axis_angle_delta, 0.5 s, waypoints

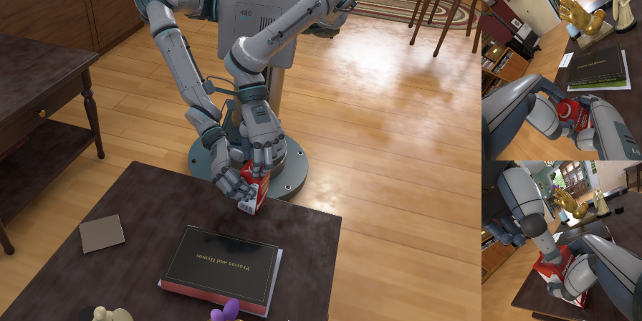R 687 95 81, 17 89 -43, 98 -19 0, 48, tips 17 13 123, 21 77 123, 4 76 123, -12 74 120, -28 74 108. L 685 86 139, 0 0 -100, -83 -56 0, 46, tips 15 -17 122, 24 -77 123, 6 -78 123, -9 -31 78, -18 -32 69. Camera 1324 144 683, -76 -10 -64, -19 98 6

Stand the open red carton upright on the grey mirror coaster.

right position: 0.0 -0.2 -0.4; rotation: -0.03 0.05 1.00 12.4; gripper: 3.3; thumb: -0.2 1.9 -0.5; index: 0.0 -0.8 0.0; middle: 0.0 -1.5 -0.5; ring: 0.0 -0.5 -0.1; little: 0.0 -0.1 0.0
left position: 0.0 0.0 0.0; rotation: -0.01 0.01 -1.00 18.3; gripper: 4.5; thumb: 0.0 0.0 0.0; index: 0.0 0.0 0.0; middle: 0.0 0.0 0.0; ring: 0.0 0.0 -0.1; little: 0.0 0.0 0.1
